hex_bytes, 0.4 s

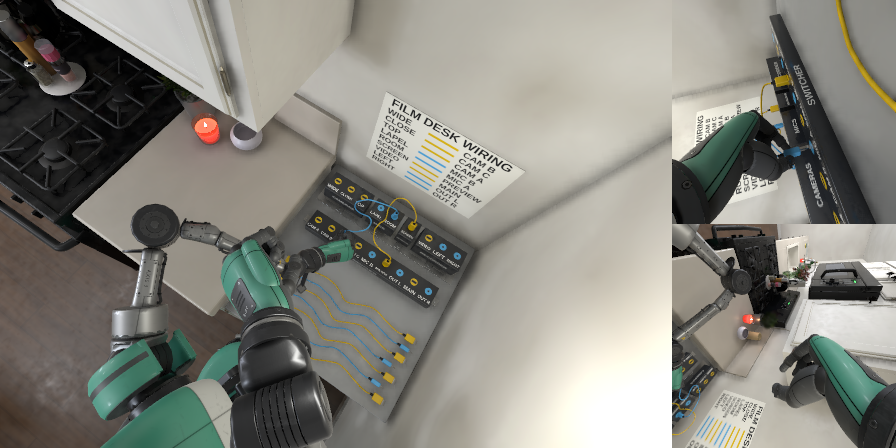R -35 446 124, 38 67 64, -85 -1 52, 10, tips 15 29 125, 15 65 125, 6 44 74, -10 40 66, -21 39 60. L 111 954 332, 25 46 85, -97 8 24, 1, tips 15 -36 124, 16 -57 125, 7 -45 62, -10 -44 56, -22 -42 51. Base. Camera 1028, 8 93 36, 100 -8 0

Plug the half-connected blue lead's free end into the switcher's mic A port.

800800800800800800E638008008008008008008008008008008008008008008008357F88148027F17F8FFF800800800800800800800800800800800800800800800800800800
